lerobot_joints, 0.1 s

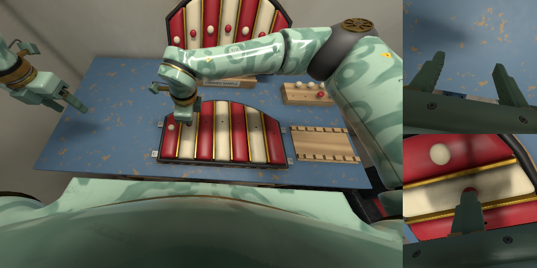R joints 96 2 -98 99 -126 99 -22, 387 60 61, 0 0 -100, 100 -1 0, 0. L joints 83 89 -73 123 124 -108 68, 375 418 126, 1 0 -100, 0 -100 0, 68. Torso joints 265. Base. Head 3 66. Camera 154 3 471, 41 2 -91, 5 -100 0
{"right_j1.pos": 96.3, "right_j2.pos": 2.5, "right_j3.pos": -98.3, "right_j4.pos": 99.5, "right_j5.pos": -125.7, "right_j6.pos": 98.8, "right_j7.pos": -22.0, "right_grip.pos": 0, "left_j1.pos": 83.4, "left_j2.pos": 89.5, "left_j3.pos": -73.5, "left_j4.pos": 123.0, "left_j5.pos": 124.1, "left_j6.pos": -108.5, "left_j7.pos": 68.1, "left_grip.pos": 62, "t1.pos": 265.4, "forward.pos": 0.0, "left.pos": 0.0, "turn_left.pos": 0.0, "pan.pos": 3.0, "tilt.pos": 65.9}

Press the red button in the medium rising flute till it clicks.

{"right_j1.pos": 98.5, "right_j2.pos": 5.1, "right_j3.pos": -97.2, "right_j4.pos": 102.3, "right_j5.pos": -124.3, "right_j6.pos": 99.9, "right_j7.pos": -22.6, "right_grip.pos": 33, "left_j1.pos": 83.6, "left_j2.pos": 89.6, "left_j3.pos": -73.3, "left_j4.pos": 123.3, "left_j5.pos": 124.4, "left_j6.pos": -108.7, "left_j7.pos": 68.4, "left_grip.pos": 62, "t1.pos": 265.0, "forward.pos": 0.0, "left.pos": 0.0, "turn_left.pos": 0.0, "pan.pos": 3.0, "tilt.pos": 65.9}
